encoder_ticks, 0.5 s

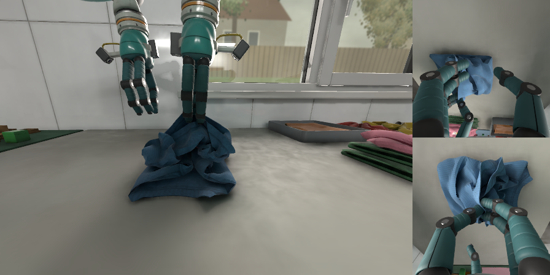R joints 132 45 -83 105 103 -80 -92, 451 22 882, 4 8 -100, -100 0 -4, 0, tips 0 -4 142, 12 7 145, -12 4 144. L joints 121 66 -75 101 108 -88 -117, 510 133 896, -5 -12 -99, 100 0 -5, 42, tips 0 30 146, 12 -28 147, -12 -29 147. Torso joints 341. Base. Head 0 15. Camera 183 0 910, 97 0 -26, 0 -100 0
3554,2560,1100,3244,3222,1140,998,0,0,-4,142,12,7,145,-12,4,144,3430,2803,1192,3197,3275,1048,713,42,0,30,146,12,-28,147,-12,-29,147,341,0,0,2048,2048,2219

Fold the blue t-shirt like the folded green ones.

3585,2569,1106,3372,3163,1157,1131,0,0,13,132,12,-8,137,-12,-9,137,3429,2803,1192,3197,3275,1049,713,42,0,30,146,12,-29,147,-12,-29,147,341,0,0,2048,2050,2219
